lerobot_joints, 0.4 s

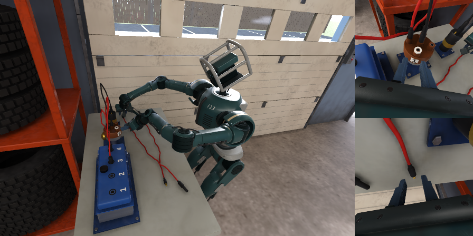R joints 86 51 -102 71 -119 82 -73, 556 -489 45, 9 -52 -85, 99 16 0, 34. L joints 97 11 -101 92 -133 48 66, 566 -113 177, 66 -46 -59, -59 -81 -3, 28. Torso joints 362. Base. Camera 603 813 839, -31 -78 -54, -95 31 8
{"right_j1.pos": 86.3, "right_j2.pos": 51.3, "right_j3.pos": -102.4, "right_j4.pos": 71.0, "right_j5.pos": -118.8, "right_j6.pos": 82.4, "right_j7.pos": -73.2, "right_grip.pos": 31, "left_j1.pos": 96.8, "left_j2.pos": 11.3, "left_j3.pos": -101.0, "left_j4.pos": 92.3, "left_j5.pos": -132.9, "left_j6.pos": 48.3, "left_j7.pos": 66.0, "left_grip.pos": 25, "t1.pos": 361.9, "forward.pos": 0.0, "left.pos": 0.0, "turn_left.pos": 0.0}

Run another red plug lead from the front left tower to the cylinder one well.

{"right_j1.pos": 86.3, "right_j2.pos": 51.3, "right_j3.pos": -102.4, "right_j4.pos": 71.1, "right_j5.pos": -118.8, "right_j6.pos": 82.4, "right_j7.pos": -73.2, "right_grip.pos": 31, "left_j1.pos": 103.8, "left_j2.pos": 19.0, "left_j3.pos": -103.9, "left_j4.pos": 104.2, "left_j5.pos": -113.0, "left_j6.pos": 55.1, "left_j7.pos": 52.8, "left_grip.pos": 35, "t1.pos": 361.8, "forward.pos": 0.0, "left.pos": 0.0, "turn_left.pos": 0.0}
